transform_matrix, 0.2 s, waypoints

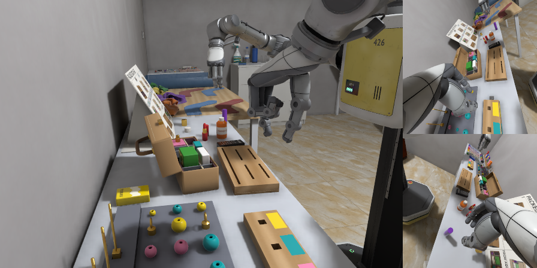R 451 -455 185, -4 -11 -99, 34 93 -12, 32, tips 15 27 135, 26 75 135, 7 74 135, -11 43 71. L 504 287 204, 0 0 -100, -50 87 0, 13, tips 15 -30 134, 16 -71 136, 7 -47 79, -11 -43 71. Base. Camera 698 730 354, -13 -94 -31, -99 15 -3
right matrix: -0.941 0.336 -0.038 0.451 0.338 0.935 -0.111 -0.455 -0.002 -0.117 -0.993 0.185; gripper: 0.032; thumb: 0.015 0.027 0.135; index: 0.026 0.075 0.135; middle: 0.007 0.074 0.135; ring: -0.011 0.043 0.071
left matrix: -0.866 -0.499 0.003 0.504 -0.499 0.866 0.005 0.287 -0.005 0.003 -1.000 0.204; gripper: 0.013; thumb: 0.015 -0.030 0.134; index: 0.016 -0.071 0.136; middle: 0.007 -0.047 0.079; ring: -0.011 -0.043 0.071
base: 0.000 0.000 0.000

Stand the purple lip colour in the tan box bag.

right matrix: -0.982 0.185 -0.019 0.440 0.186 0.982 -0.045 -0.445 0.011 -0.048 -0.999 0.188; index: 0.026 0.074 0.136; middle: 0.007 0.074 0.136
left index: 0.016 -0.072 0.135; middle: 0.007 -0.047 0.080
